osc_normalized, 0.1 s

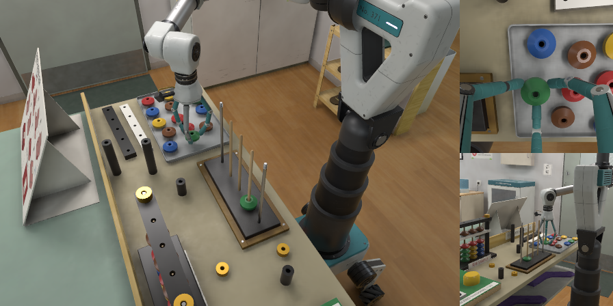R 380 -296 45, 0 0 -100, -50 -87 0, 40, tips 0 -28 199, 22 12 199, -23 14 199. Base. Camera 607 465 765, -30 -63 -71, -91 42 0

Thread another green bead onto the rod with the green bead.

[-0.008, 0.047, 0.130, 0.000, 0.000, 0.000, 0.71, 0.000, 0.000, 0.000, 0.000, 0.000, 0.000, 0.000, 0.000, 0.000, 0.000, 0.000, 0.000]
